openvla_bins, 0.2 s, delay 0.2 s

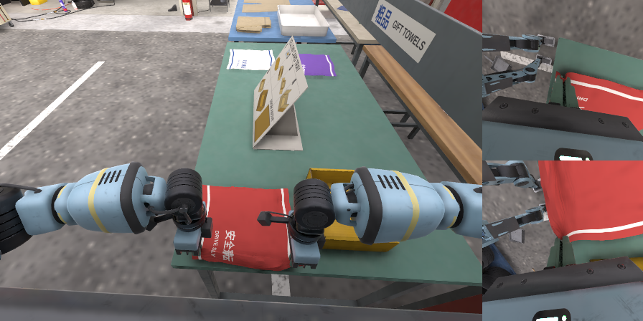R 129 243 530, -1 78 62, 5 -62 78, 3. L -112 224 548, -1 79 62, 5 -62 79, 3. Base. Camera 1395, 0 -67 -75

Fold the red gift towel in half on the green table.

128 129 124 128 128 128 96 128 129 124 128 128 128 92 128 128 128
